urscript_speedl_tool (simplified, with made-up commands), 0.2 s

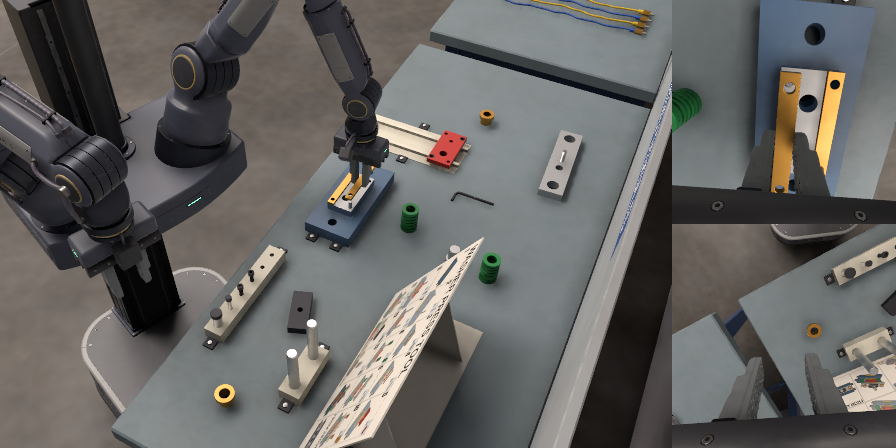R -308 816 635, 0 100 0, 77 0 64, 35. L 51 1070 1118, 1 100 0, -88 0 47, 15. Base. Camera 1165, 0 74 68, 100 0 0

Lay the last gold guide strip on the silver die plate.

right: speedl(in_tool([-0.002, 0.001, 0.001, 0.00, 0.00, 0.00]), a=5)
right: rq_move(173)
left: speedl(in_tool([0.000, 0.001, 0.052, 0.00, 0.00, 0.00]), a=5)
left: rq_move(255)
set_base([0.000, 0.000, 0.00])
